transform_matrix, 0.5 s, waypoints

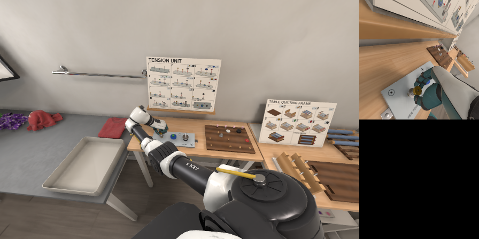R 580 -284 868, 0 0 -100, -29 -96 0, 18, tips 10 29 124, 25 61 126, 7 63 126, -10 41 57, -22 41 52. Base. Head -37 41. Camera 72 -54 1483, 59 -45 -67, -60 -80 1
matrix: 0.956 -0.293 -0.001 0.580 -0.293 -0.956 -0.002 -0.284 0.000 0.002 -1.000 0.868; gripper: 0.018; thumb: 0.010 0.029 0.124; index: 0.025 0.061 0.126; middle: 0.007 0.063 0.126; ring: -0.010 0.041 0.057; little: -0.022 0.041 0.052
base: 0.000 0.000 0.000
head: -0.642 0.719

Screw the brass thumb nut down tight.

matrix: 0.994 0.108 0.002 0.579 0.108 -0.994 0.003 -0.283 0.002 -0.003 -1.000 0.867; gripper: 0.031; thumb: 0.014 0.023 0.124; index: 0.024 0.070 0.125; middle: 0.007 0.070 0.126; ring: -0.010 0.040 0.063; little: -0.022 0.041 0.055
